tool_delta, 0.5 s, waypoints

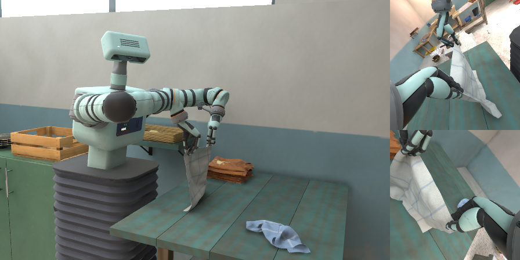R -15 292 1294, -15 99 7, 97 16 -16, 0, tips 13 32 106, 18 41 105, 4 42 107. L 69 291 1478, -15 99 6, -1 -6 100, 0, tips 10 -36 105, 19 -40 104, 3 -43 108. Base. Camera 1324, 0 16 99, 100 -3 0

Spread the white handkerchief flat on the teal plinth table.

R484516527505501501500t501513496i499492497m500493497 L487482527497504497501t503487496i498506497m501508496 B500500500
